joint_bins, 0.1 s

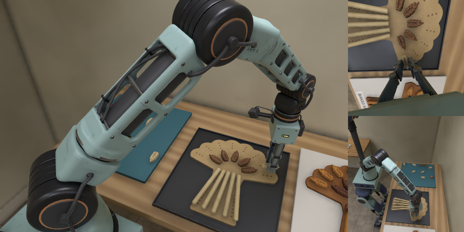R joints 44 43 13 88 -11 50 -132, 486 -321 66, 1 0 -100, 97 25 1, 21. Torso joints 385. Base. Camera -148 -301 674, 72 35 -60, 43 -90 -1

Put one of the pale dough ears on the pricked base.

128 128 128 130 128 126 128 38 128 128 128 128
